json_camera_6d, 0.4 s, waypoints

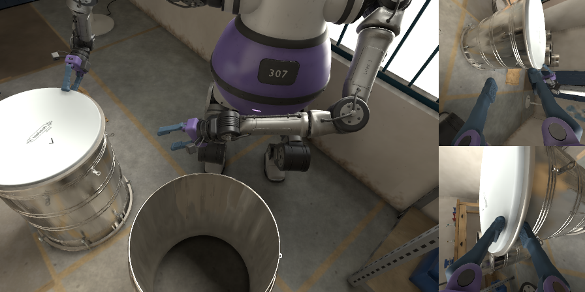R -565 -212 1063, -18 97 -19, 4 20 98, 27. L -158 -22 893, -89 16 43, -43 -61 -66, 60. Camera 1305, 6 -61 -79
{"right": {"position": [-0.565, -0.212, 1.063], "rotation": [-0.982, -0.174, 0.070, 0.035, 0.195, 0.980], "gripper": 0.027}, "left": {"position": [-0.158, -0.022, 0.893], "rotation": [-0.157, 0.777, -0.609, -0.434, -0.608, -0.664], "gripper": 0.060}}

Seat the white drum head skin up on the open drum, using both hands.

{"right": {"position": [-0.565, -0.212, 1.062], "rotation": [-0.982, -0.177, 0.066, 0.033, 0.184, 0.982], "gripper": 0.050}, "left": {"position": [-0.159, -0.022, 0.893], "rotation": [-0.157, 0.777, -0.609, -0.434, -0.608, -0.665], "gripper": 0.050}}
